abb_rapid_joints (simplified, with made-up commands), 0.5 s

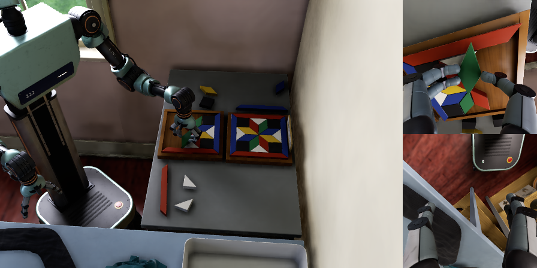R joints -27 3 135 3 -108 -87, 261 -244 50, 0 0 -100, 0 100 0, 126, tips 0 -75 146, 12 74 147, -12 74 147. L joints 11 19 98 19 -108 22, 469 338 59, 1 1 -100, -94 -34 -1, 33, tips 0 27 130, 12 -24 131, -12 -23 131. Torso joints 765. Base. Camera 1277 -474 1402, -44 49 -75, 75 66 -1
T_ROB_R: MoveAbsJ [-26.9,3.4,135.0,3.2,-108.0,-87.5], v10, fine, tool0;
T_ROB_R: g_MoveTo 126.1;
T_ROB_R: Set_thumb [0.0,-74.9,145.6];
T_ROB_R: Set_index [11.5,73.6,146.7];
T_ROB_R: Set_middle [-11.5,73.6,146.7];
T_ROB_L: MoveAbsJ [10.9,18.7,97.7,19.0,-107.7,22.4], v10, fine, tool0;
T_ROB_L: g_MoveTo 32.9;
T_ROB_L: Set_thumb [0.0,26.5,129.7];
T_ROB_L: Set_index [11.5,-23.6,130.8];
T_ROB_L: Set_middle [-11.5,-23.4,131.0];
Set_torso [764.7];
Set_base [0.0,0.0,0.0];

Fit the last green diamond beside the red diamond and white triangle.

T_ROB_R: MoveAbsJ [-26.9,3.3,135.0,3.1,-108.0,-87.6], v10, fine, tool0;
T_ROB_L: MoveAbsJ [7.4,22.3,100.2,23.2,-106.7,19.5], v50, fine, tool0;
T_ROB_L: g_MoveTo 18.4;
T_ROB_L: Set_thumb [0.0,20.6,127.5];
T_ROB_L: Set_index [11.5,-19.5,129.5];
T_ROB_L: Set_middle [-11.5,-18.5,129.0];
Set_base [0.1,0.0,0.0];
